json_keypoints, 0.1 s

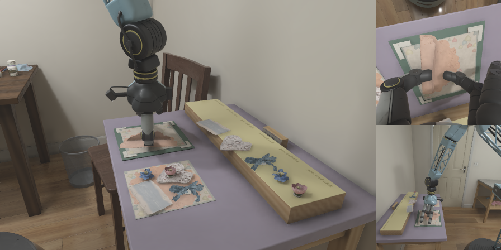R 672 61 19, -1 14 -99, -1 99 14, 20, tips 0 -23 158, 30 121 160, 0 20 160, -30 124 157. Base. Camera 708 -638 373, 10 90 -42, 99 -10 1
{"arm": {"points": [672.3, 43.6, 137.6, 671.7, 41.0, 16.0, 671.5, 80.3, 21.6], "thumb": [0.0, -23.2, 158.1], "index": [30.3, 121.1, 160.2], "middle": [0.0, 19.8, 160.0], "ring": [-30.3, 124.5, 157.2]}, "base": [0.0, 0.0, 0.000]}

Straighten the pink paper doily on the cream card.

{"arm": {"points": [672.4, 36.1, 144.2, 671.8, 34.5, 22.4, 671.6, 76.4, 29.2], "thumb": [0.0, -25.4, 159.5], "index": [30.3, 125.5, 156.7], "middle": [0.0, 20.2, 160.0], "ring": [-30.3, 123.7, 157.3]}}
